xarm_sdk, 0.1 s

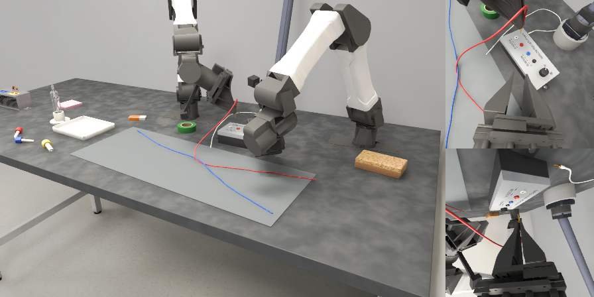R 197 -63 100, -42 73 -54, -86 -50 -1, 4. L 261 28 83, -54 -56 -63, -70 71 -2, 22. Camera 1111 371 445, -81 -41 -42, -45 89 -2
right.set_servo_cartesian([196.8, -63.5, 100.1, -179.3, 57.6, -59.2])
right.set_gripper_position(41)
left.set_servo_cartesian([261.0, 28.0, 82.8, -177.7, -51.2, -137.1])
left.set_gripper_position(246)

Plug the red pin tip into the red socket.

right.set_servo_cartesian([192.1, -59.8, 87.4, -180.4, 58.3, -60.3])
right.set_gripper_position(0)
left.set_servo_cartesian([262.1, 28.7, 82.3, -177.5, -51.7, -137.1])
